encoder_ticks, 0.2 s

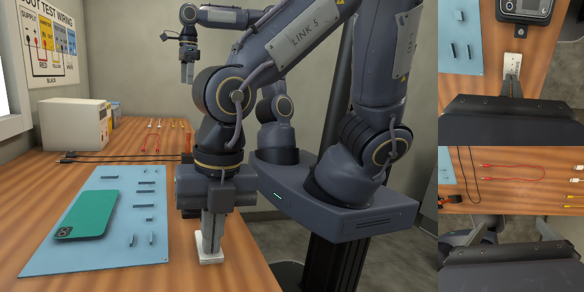R joints -5 -1 -13 91 -20 88 -8, 362 -360 1070, 0 0 -100, 0 -100 0, 110. L joints -10 27 -22 104 -14 47 84, 445 281 844, 0 0 -100, -99 10 0, 2. Torso joints 437. Camera 550 571 1085, -33 -90 -27, -94 32 7
1990,2032,1899,3081,1818,3047,1960,110,1934,2360,1798,3235,1894,2585,3000,2,437

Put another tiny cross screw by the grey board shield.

1990,2032,1898,3081,1818,3047,1960,110,1927,2351,1797,3232,1893,2598,3003,6,437
